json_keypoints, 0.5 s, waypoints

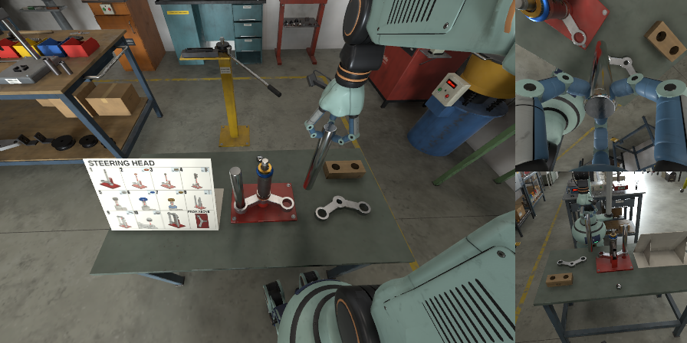R 356 -75 392, 0 -1 -100, -9 -100 1, 28, tips 0 -23 132, 18 11 132, -19 11 132. Base. Camera 45 192 734, 57 -14 -81, -24 -97 0
{"arm": {"points": [355.8, -74.4, 511.8, 357.8, -51.4, 391.6, 353.5, -99.0, 391.9], "thumb": [0.0, -23.1, 132.3], "index": [18.4, 10.6, 132.1], "middle": [-18.7, 10.6, 131.7]}, "base": [0.0, 0.0, 0.000]}

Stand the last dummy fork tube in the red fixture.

{"arm": {"points": [333.6, -1.8, 486.4, 335.0, 15.1, 366.4, 332.5, -18.0, 366.4], "thumb": [0.0, -4.1, 119.0], "index": [-5.5, -4.2, 110.9], "middle": [3.5, -4.3, 111.7]}, "base": [0.0, 0.2, 0.000]}
